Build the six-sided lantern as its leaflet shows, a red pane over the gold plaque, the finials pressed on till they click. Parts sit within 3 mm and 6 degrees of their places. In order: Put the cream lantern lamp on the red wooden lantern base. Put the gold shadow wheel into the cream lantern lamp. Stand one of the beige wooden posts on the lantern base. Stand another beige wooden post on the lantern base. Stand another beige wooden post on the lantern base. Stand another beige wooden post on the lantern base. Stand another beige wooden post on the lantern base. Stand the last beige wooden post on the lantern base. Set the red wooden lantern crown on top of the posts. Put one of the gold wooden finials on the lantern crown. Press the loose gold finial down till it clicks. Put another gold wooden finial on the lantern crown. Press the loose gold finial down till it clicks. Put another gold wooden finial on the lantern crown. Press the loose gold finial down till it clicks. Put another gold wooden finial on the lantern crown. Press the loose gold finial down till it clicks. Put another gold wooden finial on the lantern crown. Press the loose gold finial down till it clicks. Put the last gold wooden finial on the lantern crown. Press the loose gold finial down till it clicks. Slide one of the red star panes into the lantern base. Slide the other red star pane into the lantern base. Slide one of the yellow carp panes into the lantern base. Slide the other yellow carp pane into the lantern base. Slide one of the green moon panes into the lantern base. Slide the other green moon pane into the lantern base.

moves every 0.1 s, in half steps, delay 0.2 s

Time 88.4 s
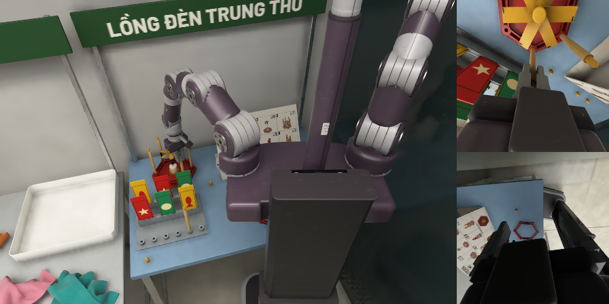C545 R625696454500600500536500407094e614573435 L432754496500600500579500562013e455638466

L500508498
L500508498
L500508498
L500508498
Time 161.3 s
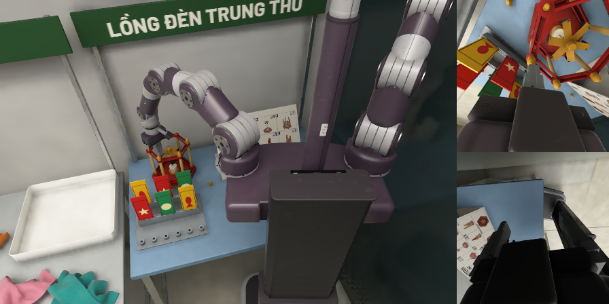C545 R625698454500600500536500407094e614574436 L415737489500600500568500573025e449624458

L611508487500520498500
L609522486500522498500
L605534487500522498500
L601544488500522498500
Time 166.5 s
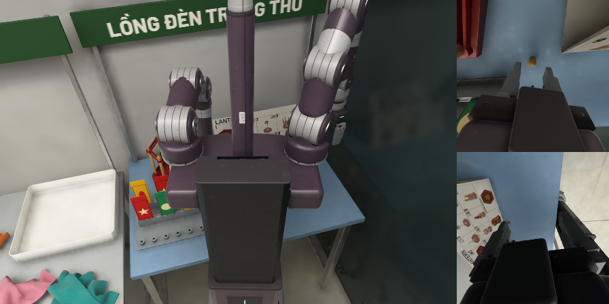C545 R582698467500600500536500407094e571574448 L465785492500600500600500497043e465658489

L498510500
L500510498
L500508498
L500508500
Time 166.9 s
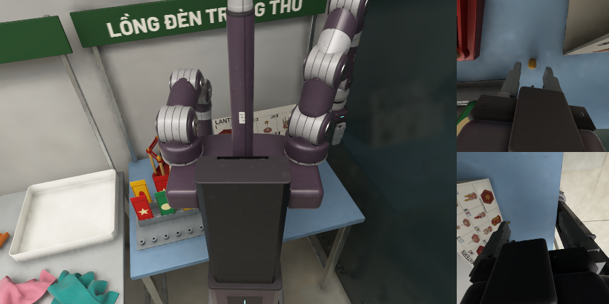C545 R582698467500600500536500407094e571574448 L465788492500600500600500497043e465661489

L500510500
L500510498
L498510498
L498510500
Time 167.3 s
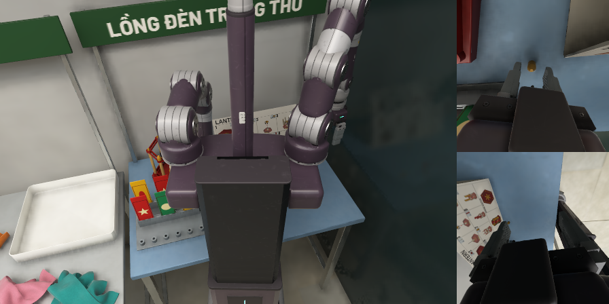C545 R582698467500600500536500407094e571574448 L465790492500600500600500497043e465663488

L500508500
L500508498
L500506498
L498502500
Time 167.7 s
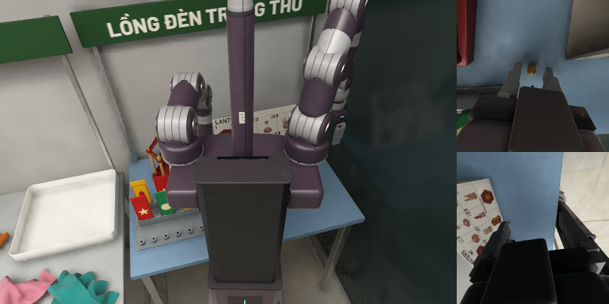C545 R582698467500600500536500407094e571574448 L465792492500600500600500497043e465665488

hold
hold
hold
hold
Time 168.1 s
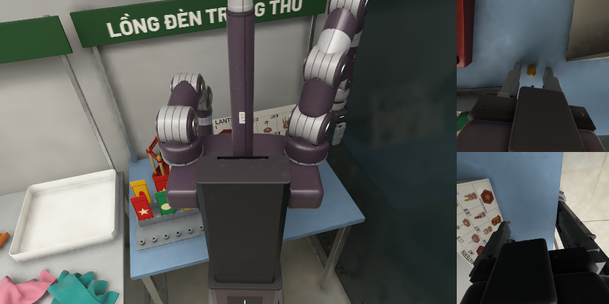C545 R582698467500600500536500407094e571574448 L465793492500600500600500497043e465666488

hold
hold
L498500500
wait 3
L498498498500500500460
L498498498500500500460
L500498498500500500474
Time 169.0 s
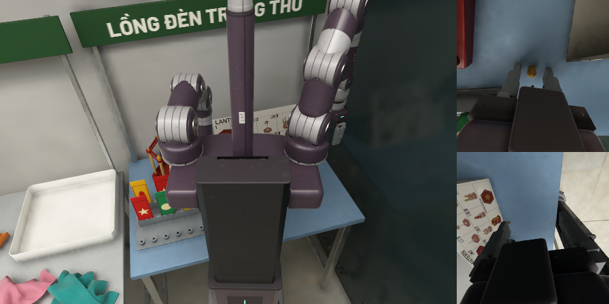C545 R582698467500600500536500407094e571574448 L465794493500600500600500497043e465666488

hold
hold
hold
L496484497
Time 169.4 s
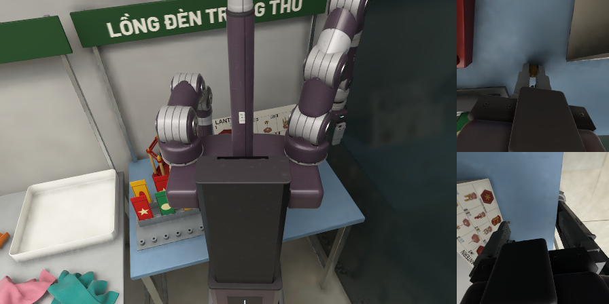C545 R582698467500600500536500407094e571574448 L465793492500600500600500497016e465666488

L495464493
L491438484
L485416474500502500500
L482402478500504500500
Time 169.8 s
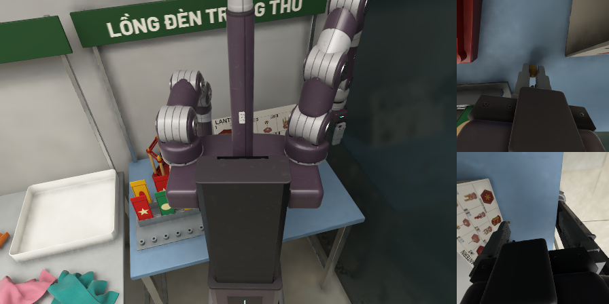C545 R582698467500600500536500407094e571574448 L464786491500600500600500497016e464659489

L484398487498504500500
L488396498498506500500
L491394506498508500500
L485396513
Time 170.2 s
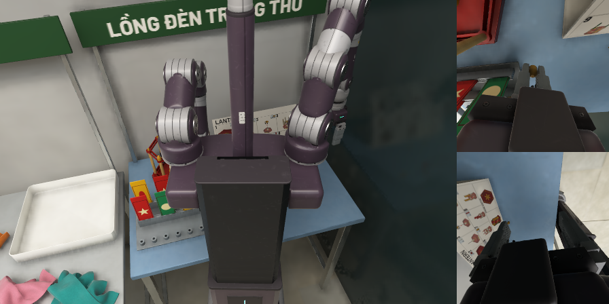C545 R582698467500600500536500407094e571574448 L461764489500600501600500494016e461637489

L475404521
Re500500498 L454422535500494500500e458426497
Re500500498 L431440547500488500500e443446509
L417460554498486500500e434470503
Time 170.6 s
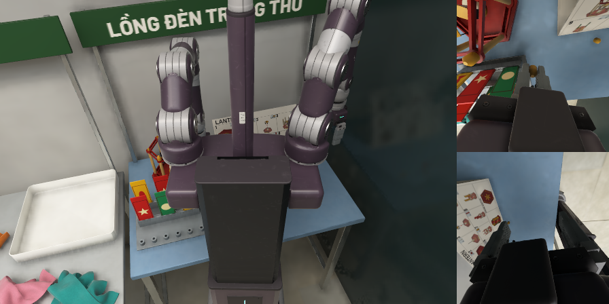C545 R582698466500600500536500407094e571574448 L455743493500600501600500493016e455617486

L412474559498484500500
L410484559500486500500
L407490554502488502500
L407496556502488502500
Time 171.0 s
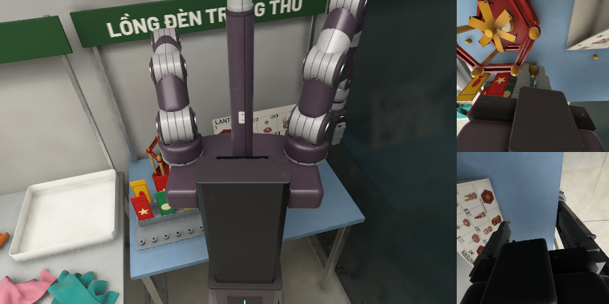C545 R582698467500600500536500407094e571574448 L436737506501600500600499504016e441613486

L407500556500490502500
L407504556500492500500
L409506555502492500500
L423506545
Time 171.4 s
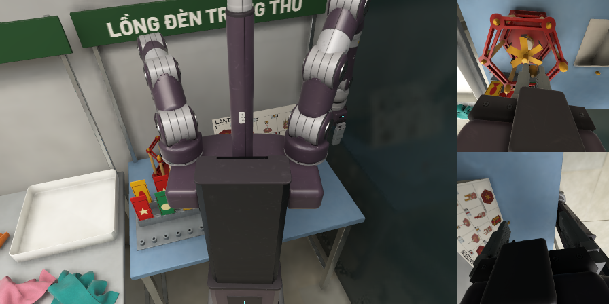C545 R582698467500600500536500407094e571574448 L416737518501600499599499511016e429619487

L440504534502498502500
L454504525502498502500
L467502520
L481500510
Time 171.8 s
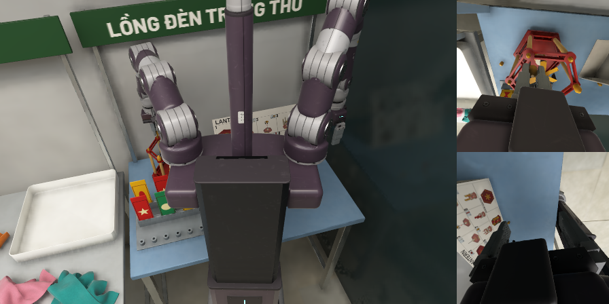C545 R582698467500600500536500407094e571574448 L402739526501600500599499514016e422626488

hold
hold
hold
hold
hold
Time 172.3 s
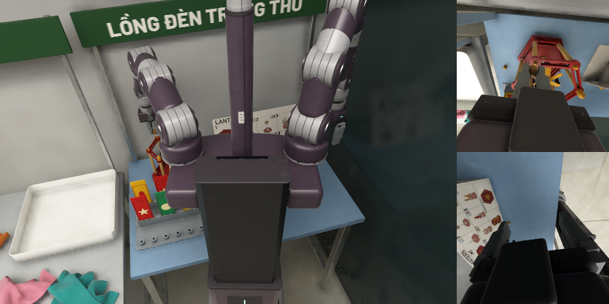C545 R582698467500600500536500407094e571574448 L400739528500600500599500514016e421628488

L502498498
hold
L502498498
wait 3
L502502498
L504506499
L504508499
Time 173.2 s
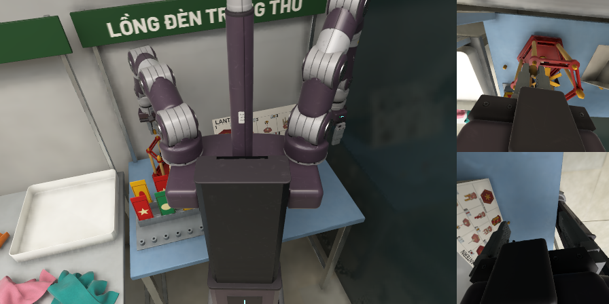C545 R582698467500600500536500407094e571574448 L400739528500600500599500514016e422628488

L504508499
L504506499
L503508496
L503508496
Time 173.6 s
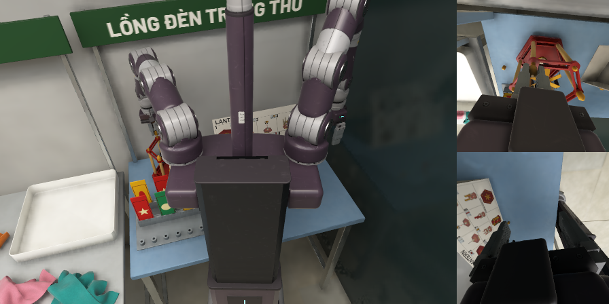C545 R582698467500600500536500407094e571574448 L401741528500600500599500514016e422630488

L500508498
L500508498
L500510498
L500510498
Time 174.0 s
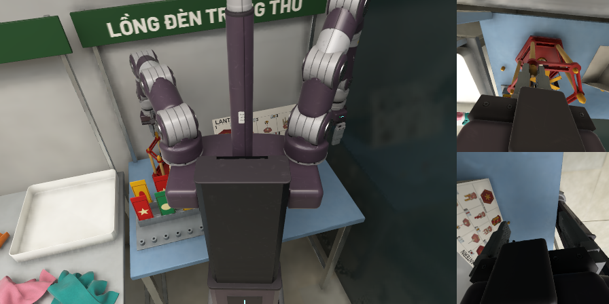C545 R582698467500600500536500407094e571574448 L402743528500600500599500514016e422631489

L500508498
L500508498
L501498496
hold
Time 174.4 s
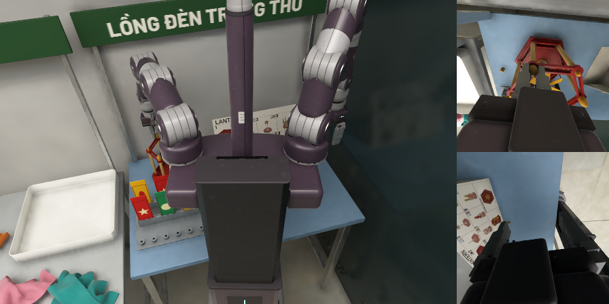C545 R582698467500600500536500407094e571574448 L401745528500600500599500514016e422634489

hold
hold
hold
hold
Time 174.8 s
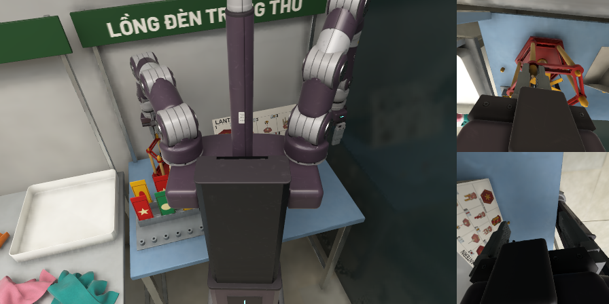C545 R582698467500600500536500407094e571574448 L401745528500600500599500514016e422633489

L502498498500500500511
hold
hold
hold
L500494498
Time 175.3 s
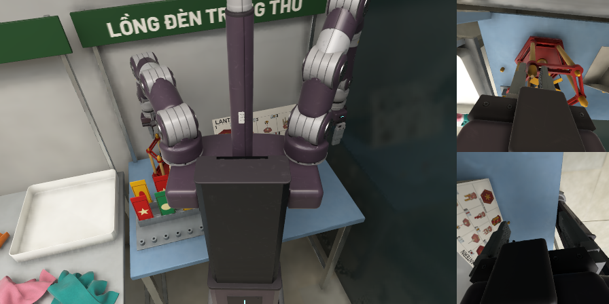C545 R582698467500600500536500407094e571574448 L402745528500600500599500514027e422633489

L500484498
L500476498
L500474498
L500478498
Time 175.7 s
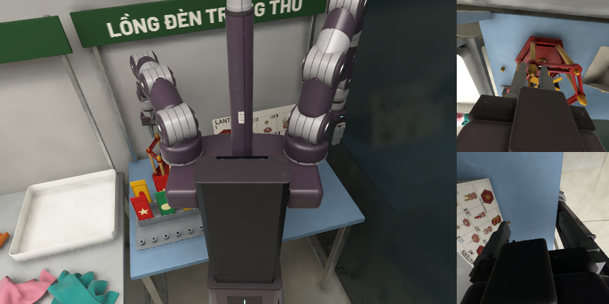C545 R582698467500600500536500407094e571574448 L402743528500600500599500514027e422632489

L500486498
L500494498
hold
L500500498500500500473
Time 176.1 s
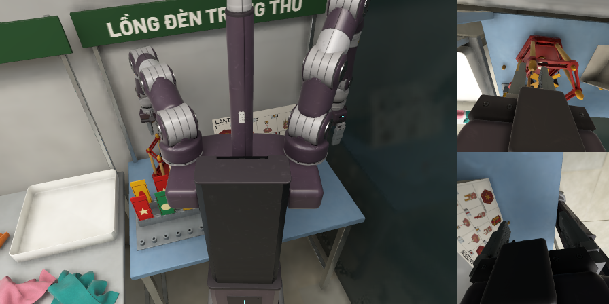C545 R582698467500600500536500407094e571574448 L402740528500600500599500514027e422629488

L500498498
hold
hold
L500500498
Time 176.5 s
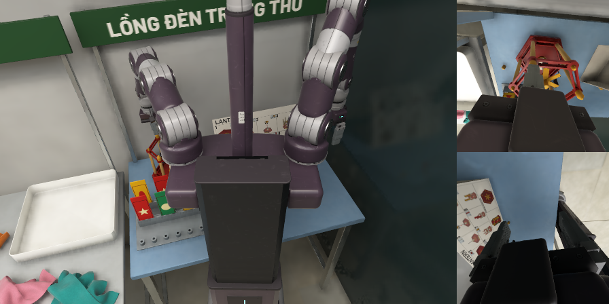C545 R582698467500600500536500407094e571574448 L401740528500600500599500514000e422629488

L500506498
L500512498
L500514498
L503520496
hold
